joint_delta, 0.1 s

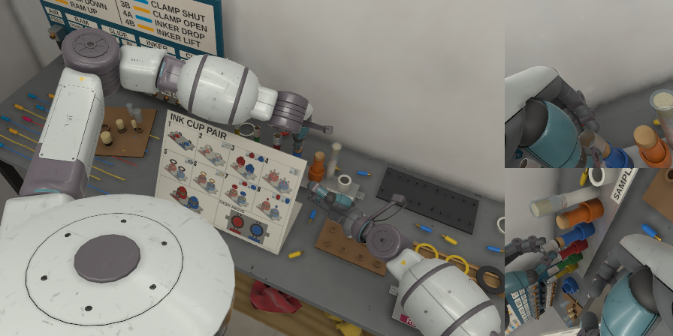R joints 90 58 -87 118 -56 16 -84, 631 4 190, -2 97 26, 45 24 -86, 11, tips 24 36 133, 26 80 136, 9 55 93. L joints 125 38 -108 107 55 -77 97, 779 109 158, 2 -2 -100, -94 -34 -2, 20, tips 22 -38 153, 34 -78 155, 9 -79 154. Torso joints 466. Base. Camera 40 -209 1059, 51 33 -80, 55 -84 1

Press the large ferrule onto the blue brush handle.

R500500500500500500500499t500501500i500500500m500500500 L494499498501485501508485t501491497i499505499m500504499 B500500500
